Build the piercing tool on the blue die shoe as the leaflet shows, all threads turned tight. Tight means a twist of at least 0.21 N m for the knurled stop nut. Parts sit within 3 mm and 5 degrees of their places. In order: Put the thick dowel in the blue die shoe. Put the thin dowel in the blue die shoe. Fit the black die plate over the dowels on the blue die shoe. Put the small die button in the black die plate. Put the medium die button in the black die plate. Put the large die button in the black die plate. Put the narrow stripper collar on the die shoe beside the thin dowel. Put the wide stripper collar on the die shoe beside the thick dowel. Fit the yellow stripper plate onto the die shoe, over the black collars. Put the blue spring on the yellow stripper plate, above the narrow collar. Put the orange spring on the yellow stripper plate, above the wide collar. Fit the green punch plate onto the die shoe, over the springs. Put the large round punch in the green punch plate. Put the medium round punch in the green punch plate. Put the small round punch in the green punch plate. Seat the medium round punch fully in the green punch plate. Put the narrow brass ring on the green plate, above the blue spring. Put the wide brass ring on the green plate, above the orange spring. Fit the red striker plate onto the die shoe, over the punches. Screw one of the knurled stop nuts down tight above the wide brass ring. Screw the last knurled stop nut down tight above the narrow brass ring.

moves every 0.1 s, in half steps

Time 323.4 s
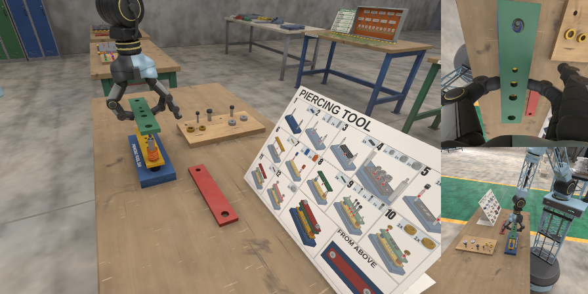C532 R443576417504600500590497543044t500464659i530594676m500531660r470595676e421395395

R498496507
hold
hold
hold
hold
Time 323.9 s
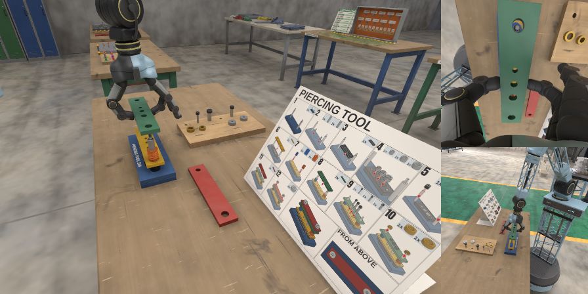C532 R442576418504600500590496543044t500464659i530594676m500531660r470595676e420395396

hold
hold
hold
R500496500500502500500
R500500500
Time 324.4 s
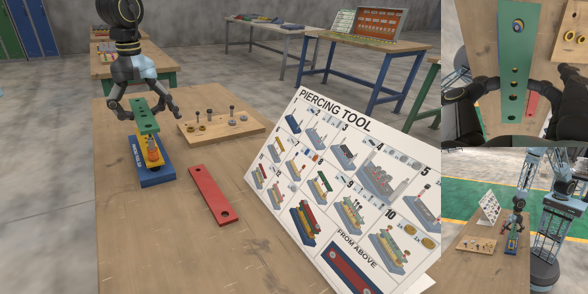C532 R442577418504600500591496542044t500464659i530594676m500531660r470595676e420396396

R499504498
R499506498
R500504500
R500502500
R499502498499500498500
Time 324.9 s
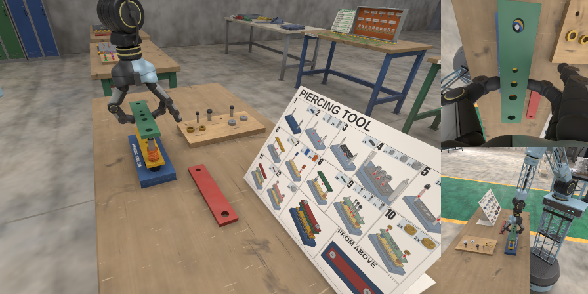C532 R442580418504600500591496542044t500464659i530594676m500531660r470595676e422398398

R499504498
R500506500t500512495m500478488
R500506500
R499506498
R499504498
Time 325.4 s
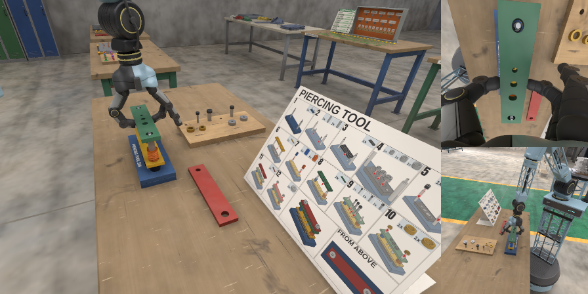C532 R442583418505600500591496542044t500464659i530594676m500531660r470595676e422401401

R499506498
R500512500
R500518500
R500522500
R499524498
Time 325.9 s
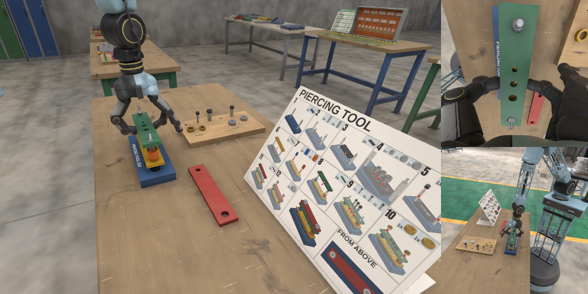C532 R442589418505600500591496542044t500464659i530594676m500531659r470595676e425405404

R499518498
R500512500
hold
hold
hold
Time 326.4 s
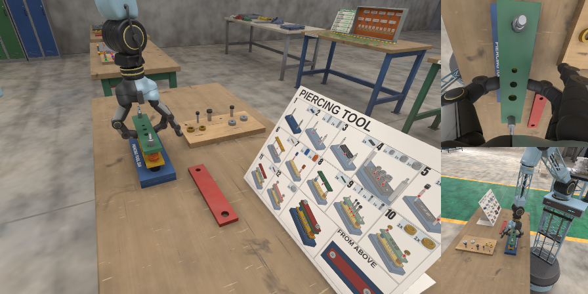C532 R442592418504600500591496542044t500464659i530594676m500530659r470595676e427408406

hold
R500494500
hold
hold
hold
R500494500
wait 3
R499502498500496500500t500510497m500485494
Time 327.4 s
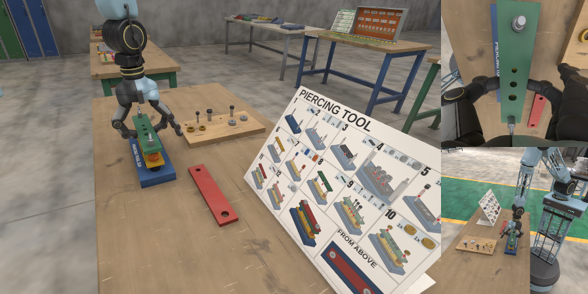C532 R442592418504600500591496542044t500463659i530594676m500530659r470595676e427408406

R499504498500494500500t500503499m500495498
R500500500500500500500t500499501m500499500
R500500500500504500500t500499502m500499500
R499498498t500499503m500500499
R499496498t500499503m500500499
